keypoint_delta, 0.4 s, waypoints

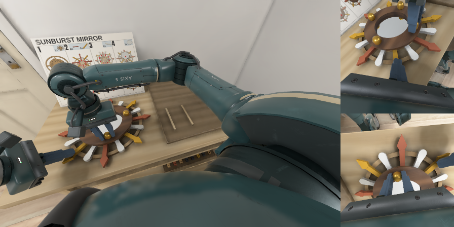R -221 336 224, 0 100 0, -90 0 -44, 24. L -328 352 164, 33 70 64, 67 30 -67, 0. Base. Head -37 46. Camera 1187, 0 72 70, 100 0 0

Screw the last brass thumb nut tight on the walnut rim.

R500501501492500466510500537 L500503500503503495497501501 B500500500
